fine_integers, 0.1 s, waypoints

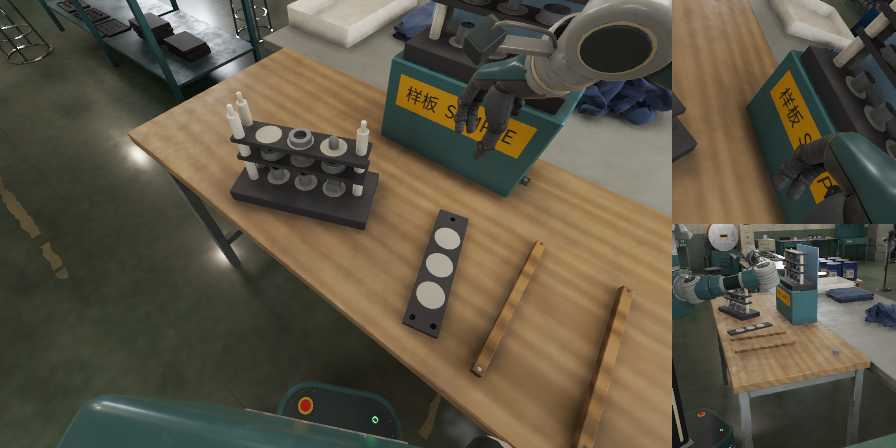R 497 -134 217, -3 0 -100, 98 22 -3, 43, tips 14 18 124, 24 76 126, 6 75 125, -10 41 65, -21 39 60. Base. Camera 122 8 504, 54 10 -83, 17 -99 0
49661,-13425,21652,-19553,-24342,301,4288,1443,1761,12407,2414,7568,12558,578,7530,12514,-986,4053,6529,-2129,3901,5984,0,0,0

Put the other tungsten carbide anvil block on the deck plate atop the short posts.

48807,-16318,21260,-20472,-23577,402,4260,1450,1771,12409,2413,7588,12560,575,7536,12510,-991,4065,6544,-2159,3968,5915,-5,35,-1
